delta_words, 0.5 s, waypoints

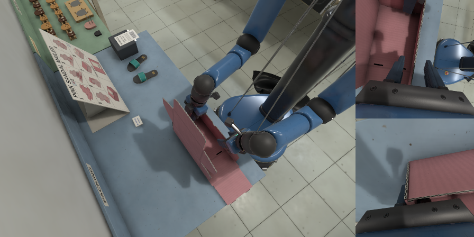R 37 830 402, -18 98 -12, 54 0 -84, 13. L 171 771 278, -27 88 40, 83 1 55, 47. Base. Camera 1657, -3 90 43, 100 3 0

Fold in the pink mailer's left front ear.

R right 86 down 1 away 61 tipnear 7 tipleft 11 close 13 L right 135 up 15 away 53 tipnear 15 ccw 1 tipleft 6 B500500500
